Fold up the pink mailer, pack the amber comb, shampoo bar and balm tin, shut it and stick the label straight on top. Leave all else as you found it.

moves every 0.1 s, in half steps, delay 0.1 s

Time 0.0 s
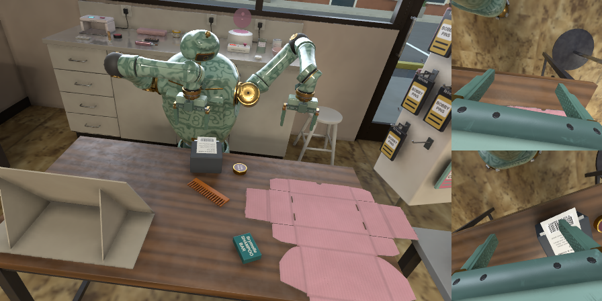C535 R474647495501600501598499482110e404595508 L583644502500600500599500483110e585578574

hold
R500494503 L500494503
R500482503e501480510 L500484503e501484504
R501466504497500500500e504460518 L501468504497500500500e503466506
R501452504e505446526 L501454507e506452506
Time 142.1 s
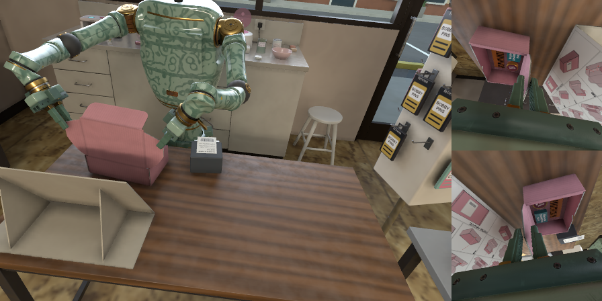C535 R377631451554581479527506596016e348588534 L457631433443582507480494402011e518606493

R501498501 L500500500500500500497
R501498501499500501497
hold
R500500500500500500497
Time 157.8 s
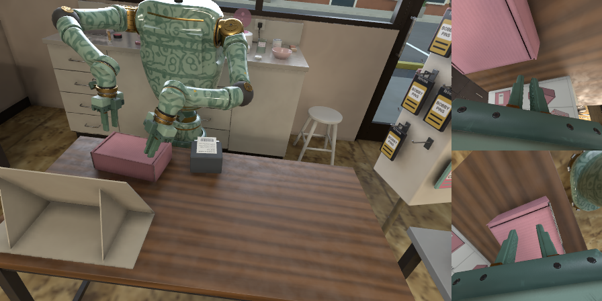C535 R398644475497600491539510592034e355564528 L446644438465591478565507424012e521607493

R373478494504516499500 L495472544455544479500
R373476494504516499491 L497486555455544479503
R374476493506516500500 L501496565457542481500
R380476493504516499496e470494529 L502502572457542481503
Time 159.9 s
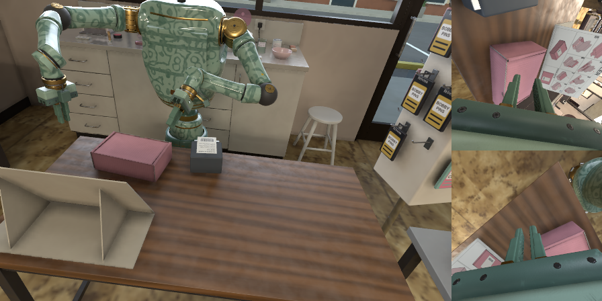C535 R368636467498600497547503588012e345564535 L459640480464566433486426434024e550615519

B476502569
B478502564
B481502553
B486502539
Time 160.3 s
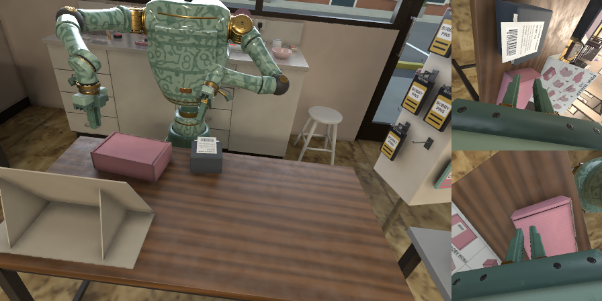C535 R398636462499600497529503596012e362564524 L485640492478566428499426433024e567615548

B492501521
hold
hold
hold
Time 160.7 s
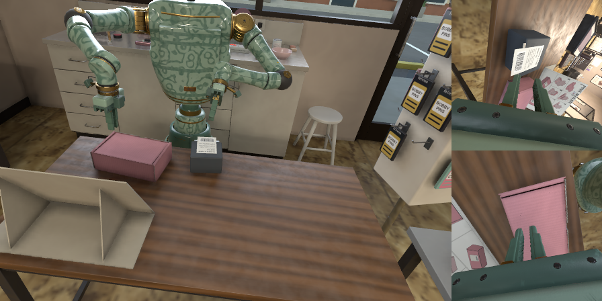C535 R409636462499600497522504597012e369564521 L494640498483565426504426433024e571615561

hold
hold
L501498499
L503498494
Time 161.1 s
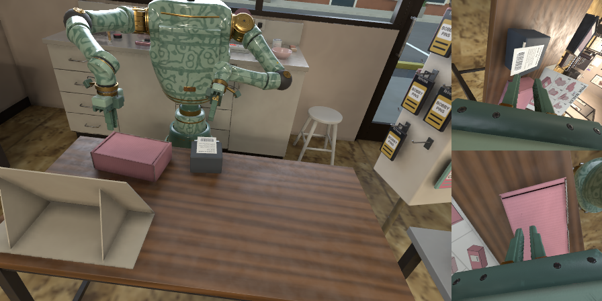C535 R409636462499600497522504597012e369564521 L494640498483566426504426433024e571615560

hold
hold
hold
L496516504483508505503
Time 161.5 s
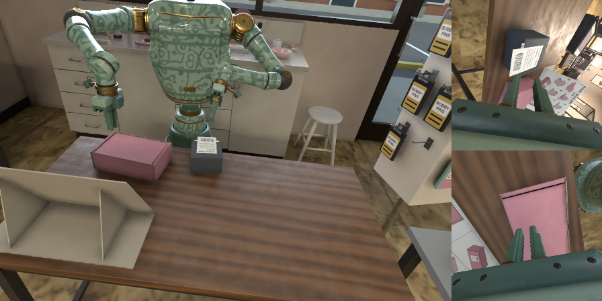C535 R409636462499600497522504597012e369564521 L494640497483566426504426433024e571615560

L493532507466516508505
L493540513457520510500
L493538513457520510500
L496536510456516509500
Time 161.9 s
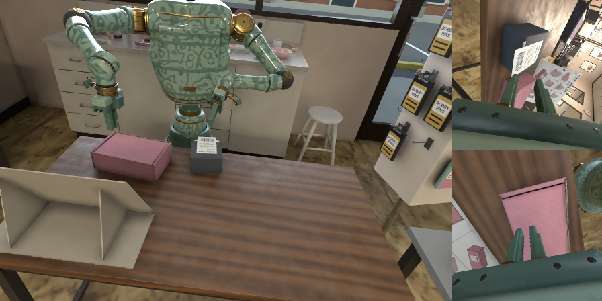C535 R409636462499600497522503597012e369564521 L493644498476553419503417445029e575618569

L501534504455512505500e503524550
L509534497455508502500e493526539
L514530489458504499500
L509522483466502496500
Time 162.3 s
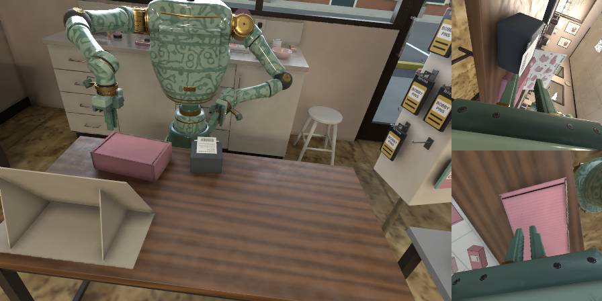C535 R409636462499600497522504597012e369563521 L494653499465521409502403477029e576623579

L502512476476502498496
L494504470487500498500
L490500466
L489498471
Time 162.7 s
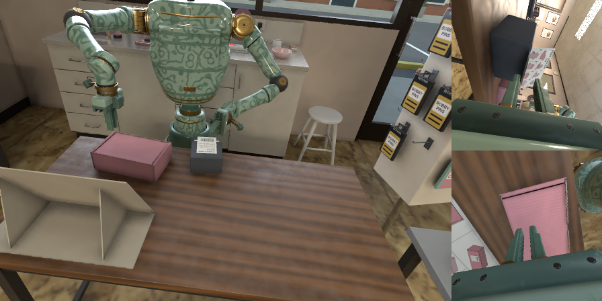C535 R409636462499600497522504597012e369564521 L494656494463505407500400494025e572627580

L492498480500500500496
L496498490
L500498497500500500496
hold
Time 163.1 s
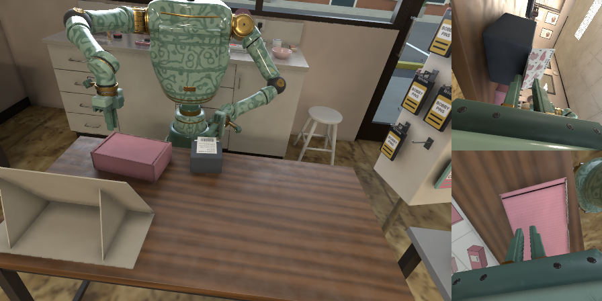C535 R409636462499600497522504597012e369563521 L492656489464505407500400495021e569628577

L499498501500500500495
hold
L499498501500500500497
hold
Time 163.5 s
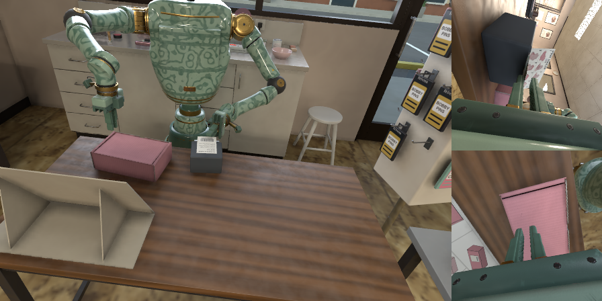C535 R409636462499600497522504597012e369564521 L492656489464505407500400495012e569628577

L501498501500500500497
hold
hold
hold
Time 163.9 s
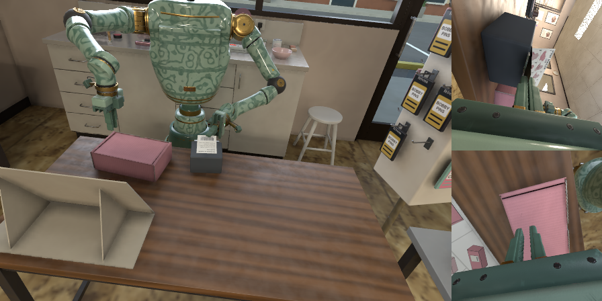C535 R409636462499600497522504597012e369564521 L492656489464505407500400495001e570628577

hold
hold
L500498500
L501484501
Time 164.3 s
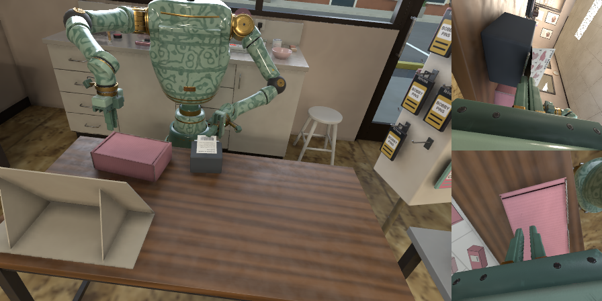C535 R409636462499600497522504597012e369564521 L492656489464505407500400495001e570628577

L501468501
L501454504
L500444506
L500438506e521476491
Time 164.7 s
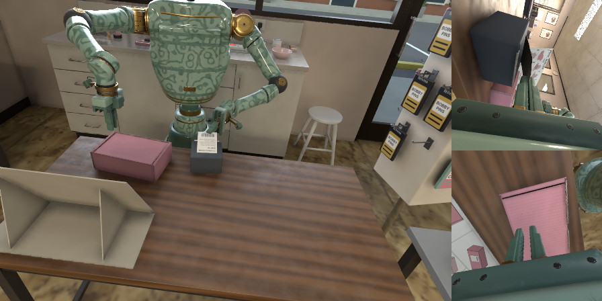C535 R409636462499600497522504597012e369564521 L493650490464505407500400495000e571626577

L501436504
L501448504
L501462504
L500478503
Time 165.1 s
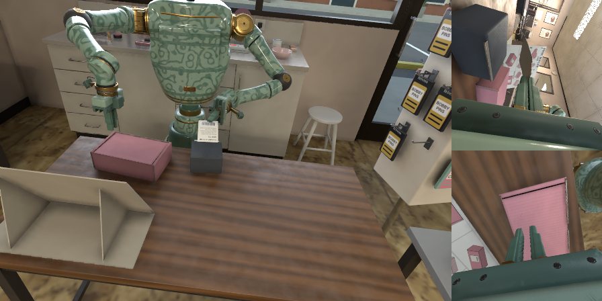C535 R409636462499600497522503597012e369564521 L493638490464505407500400494000e575622575

L500492500
hold
hold
L456502492499506501500
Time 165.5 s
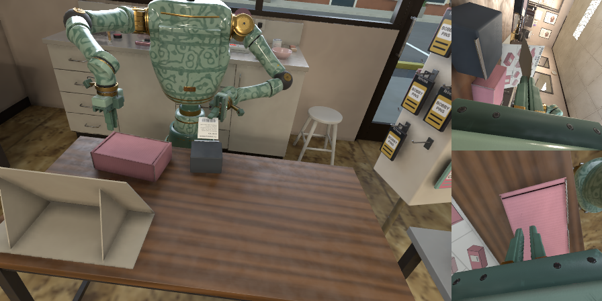C535 R409636462499600497522504597012e369564521 L493636490464505407500400495000e576621575

L416506484500510500500
L393506477500512500500e431530444
L394506479500512500500e429522443
L396506480500512500500e426518449
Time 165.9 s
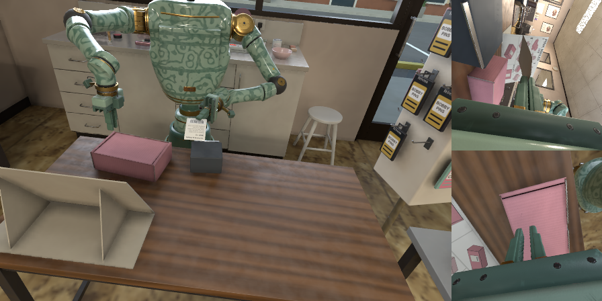C535 R409636462499600497522504597012e369564521 L479637487459504409500400495000e567626568

L394506482501512499500e422514453
L393506480500512500500e421510454
L393506480500512500500
L396506480500512500500
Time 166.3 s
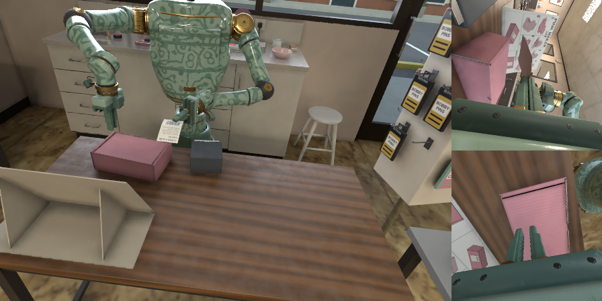C535 R409636462499600497522504597012e369563521 L457638483451504413500400495000e550629558

L396506480501512499500
L396506480501512499500
L399506480501512499500e415486468
L418506487500510500500e430484476
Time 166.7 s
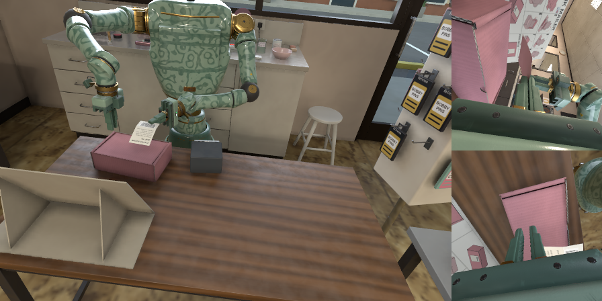C535 R409636462499600497522504597012e369564521 L435640478444504417499400495000e532629551

L444504490500508500500e451488486
L472502496e475494494
hold
hold
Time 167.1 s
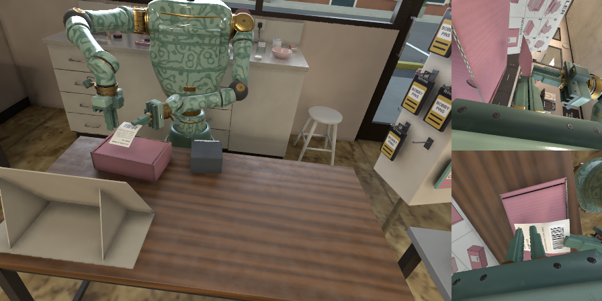C535 R409636462499600497522504597012e369564521 L422640476440504420499400495000e521627547

hold
hold
R516506490 L499518501
R530514480 L497536503
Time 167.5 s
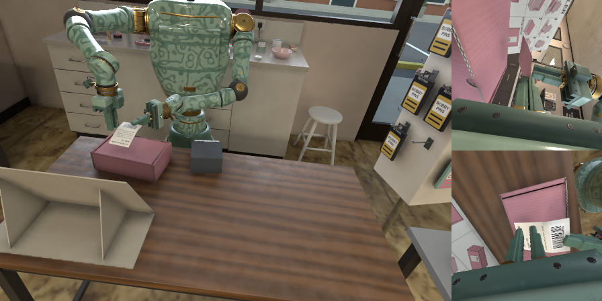C535 R409636462499600497522504597012e369564521 L422641476440505420499400495000e521627547

R536518474500498500500 L498542504
R535520475 L500538503
R522534485 L498534504
R507548496 L500528503
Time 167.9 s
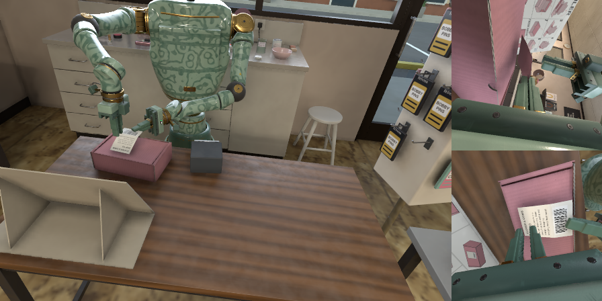C535 R415640457499600497521503598012e378567517 L422648476439505421499400495000e519630550

R500554500 L500520500
R500552500 L500512500
R501544501
R501534501
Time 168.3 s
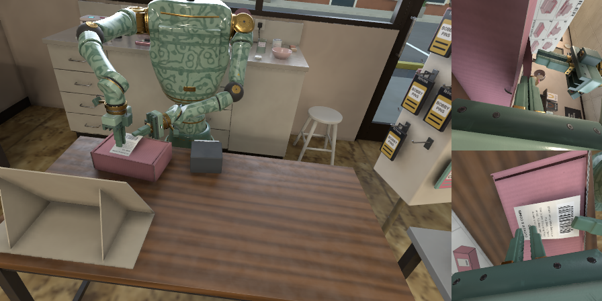C535 R416650456499600497521503598012e381574516 L422653476439505421499400495000e517631552

R501524501
R500520500
hold
hold
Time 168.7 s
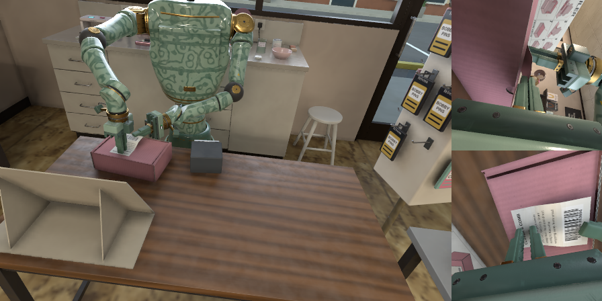C535 R417656456499600497521503598012e382578516 L422653476439505421499400495001e517631552

R499502501
hold
hold
L500498500500500500508
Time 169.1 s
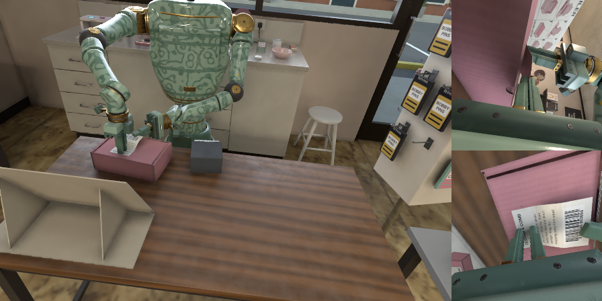C535 R417657456499600497521503598012e382578516 L422653476439505421499400495000e517631552

L500494500500500500512
L500492500
L501494504
L505494523
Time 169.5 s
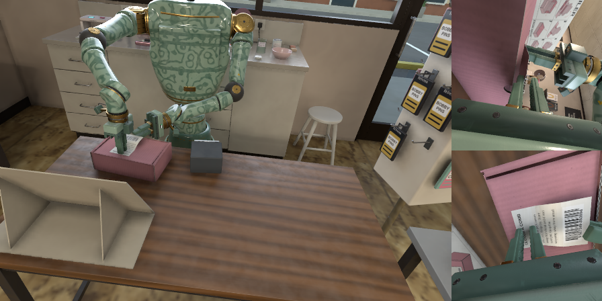C535 R416657456499600497521504598012e382578516 L422652477439505421499400495013e517631552

L510494546
L517494553e536516518
R500500503 L524490549500500500514e541512517
R502490514 L542484535e553506513
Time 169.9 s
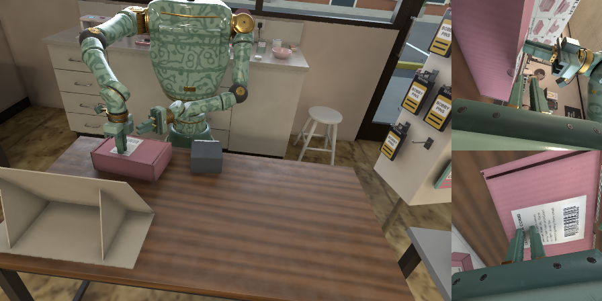C535 R416657456499600497522504598012e382578516 L424651485439505421499400495013e522633554

R505480526 L562478521500500500526e569500509
R507484540e473472506 L578474512e580492506
R509498544 L585472505499500501514e583484506
R506512533 L588470502e585478508
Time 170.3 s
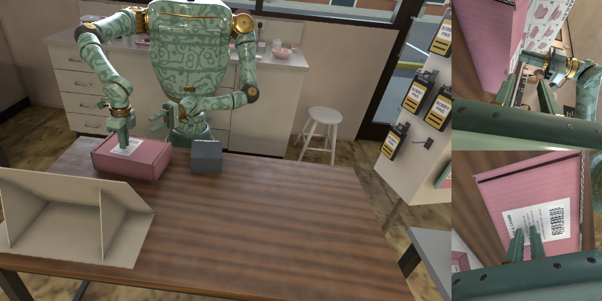C535 R418654462499600496521504598012e378574517 L437647489440505420498400494053e536633557

R504520518 L583470501499500501506
R503516509 L566476500
R500504506 L547484500
R502492514 L525492501
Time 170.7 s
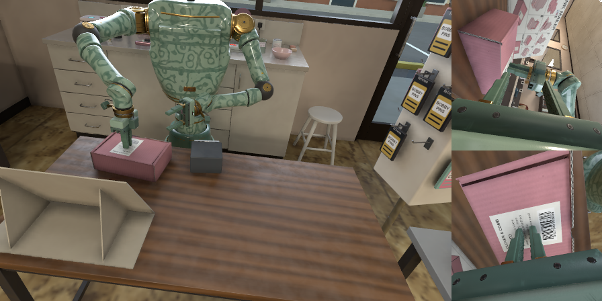C535 R419657465499600496521504598012e376574518 L453642490440505420499400495060e552629559

R505482526
R508484537
R507496543 L499498501
R505514534
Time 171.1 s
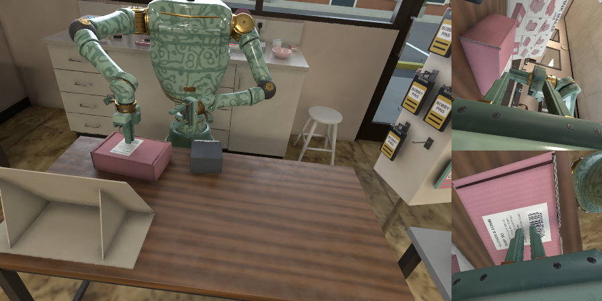C535 R420654471499600496521504598012e373571519 L455641490440505420499400495060e555628560

R504522518
R503516509
R498500504500500500504
R490468507
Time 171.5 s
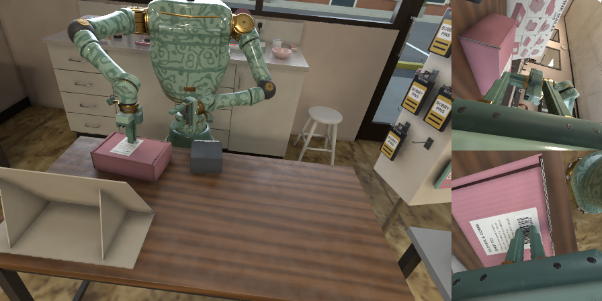C535 R420657474499600496522504598012e371572519 L455641490440504420499400495060e555628560

R473432512500500500513
R444422520
R416436530500500500513
R403446534e421466556
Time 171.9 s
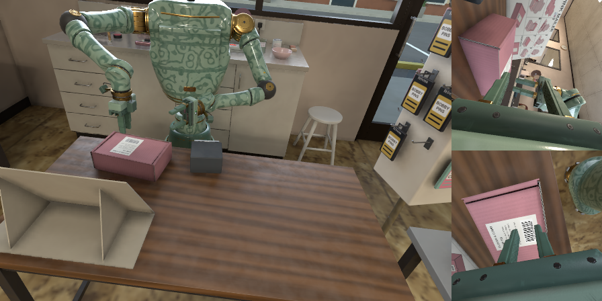C535 R412645478499600496522504598040e364566523 L455641490440504420499400495060e555628560

R401448536503500500513
R401448536
R406452534501500501506
R423460526
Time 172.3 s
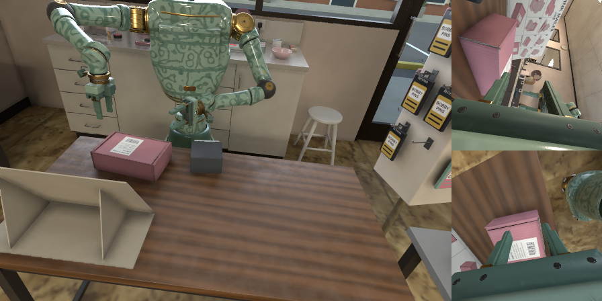C535 R395636484500600496522504598054e347560536 L455641490440504420499400495060e555628560

R444470520
R471484511
hold
hold
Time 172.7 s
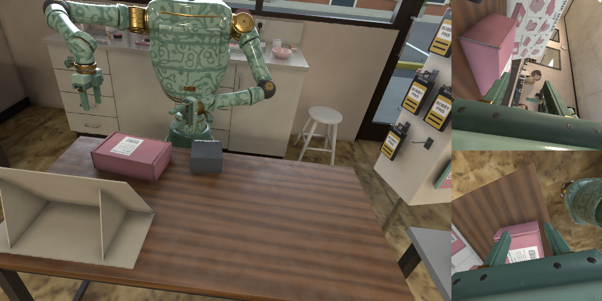C535 R383630488499600496521504598060e339560545 L455641490440504420499400495060e555628560

R500498500
hold
hold
hold
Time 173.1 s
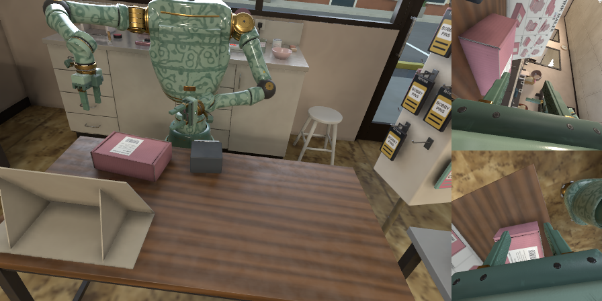C535 R383629488499600496522504598060e339560545 L455641490440505420499400495060e555628560

hold
hold
hold
hold
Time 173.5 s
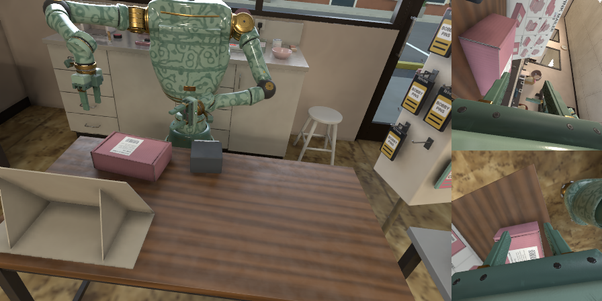C535 R383629488499600496522504598060e339560545 L455641490440505420499400495060e555628560

done
